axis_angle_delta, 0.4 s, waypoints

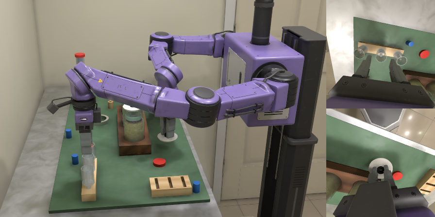R 383 81 83, 0 0 -100, -48 88 0, 21. L 651 246 142, 0 0 -100, -2 -100 0, 52. Base. Camera 584 1337 735, -13 -91 -40, -99 14 1

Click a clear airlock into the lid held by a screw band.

right position: 3.8 -9.3 11.7; rotation: -0.02 0.01 -1.00 4.2; gripper: 1.3
left position: 0.0 -0.1 -0.1
base: 0.0 0.0 0.0
